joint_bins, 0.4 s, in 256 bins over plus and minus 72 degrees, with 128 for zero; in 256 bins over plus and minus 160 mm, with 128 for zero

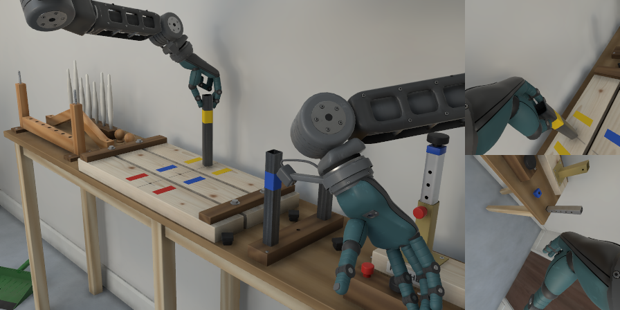R joints 0 44 -121 121 13 -104 154, -235 -245 197, -76 -11 -64, 45 -79 -41, 96, tips 15 -12 123, 21 106 124, 4 106 125, -13 107 122. L joints 31 44 -48 82 76 -50 -41, 544 234 219, -2 0 -100, -55 83 1, 10, tips 18 -34 123, 25 -68 126, 6 -51 120, -10 -43 56. Torso joints 610. Base. Camera -816 -217 565, 91 25 -33, 27 -96 1

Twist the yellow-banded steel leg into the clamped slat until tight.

128 128 128 128 128 128 128 255 128 128 128 128 128 128 128 128 128 128 128 128 150 108 121 89 148 81 44 0 127 128 128 128 128 128 128 127 129 128 128 128 128 128 128 128
